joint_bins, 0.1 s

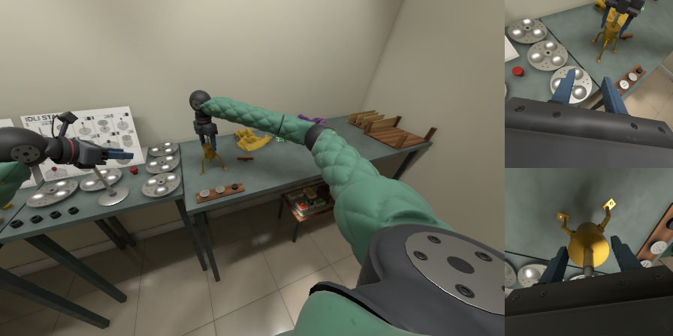R joints 78 42 -69 93 -99 103 119, 853 -245 129, 0 0 -100, -94 -33 0, 69. L joints 55 40 -40 120 -108 66 4, 758 63 240, 43 -72 -54, -86 -52 0, 43. Torso joints 616. Camera 138 -46 539, 67 -42 -61, -53 -85 1

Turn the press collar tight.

130 129 124 128 130 126 86 159 128 128 128 128 128 128 128 100 128
